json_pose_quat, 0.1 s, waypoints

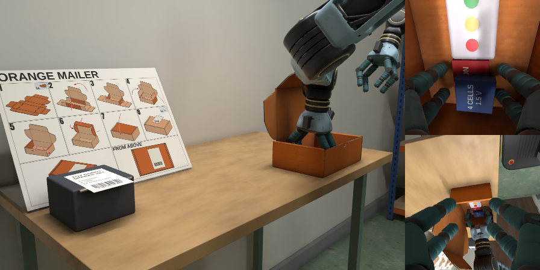R 408 -320 985, 9 49 -87, -98 19 0, 39, tips 19 -27 131, 19 28 132, -19 27 131, -19 -27 131. L 442 -21 802, 10 0 -100, -100 1 -10, 60, tips 19 38 131, 19 -38 131, -19 -38 131, -19 38 131. Base. Camera -29 841 1057, 70 -69 -19, -70 -71 -1
{"right": {"position": [0.408, -0.320, 0.985], "rotation": [0.199, -0.615, 0.745, 0.167], "gripper": 0.039, "thumb": [0.019, -0.027, 0.131], "index": [0.019, 0.028, 0.132], "middle": [-0.019, 0.027, 0.131], "ring": [-0.019, -0.027, 0.131]}, "left": {"position": [0.442, -0.021, 0.802], "rotation": [0.034, -0.703, 0.709, -0.036], "gripper": 0.060, "thumb": [0.019, 0.038, 0.131], "index": [0.019, -0.038, 0.131], "middle": [-0.019, -0.038, 0.131], "ring": [-0.019, 0.038, 0.131]}, "base": [0.000, 0.000, 0.000]}

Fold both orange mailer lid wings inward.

{"right": {"position": [0.430, -0.303, 0.985], "rotation": [0.199, -0.614, 0.746, 0.165], "middle": [-0.019, 0.028, 0.132]}, "left": {"position": [0.436, -0.019, 0.866], "rotation": [0.036, -0.706, 0.707, -0.037], "gripper": 0.046, "thumb": [0.019, 0.030, 0.131], "index": [0.019, -0.030, 0.131], "middle": [-0.019, -0.030, 0.130], "ring": [-0.019, 0.030, 0.131]}, "base": [0.000, 0.000, -0.001]}
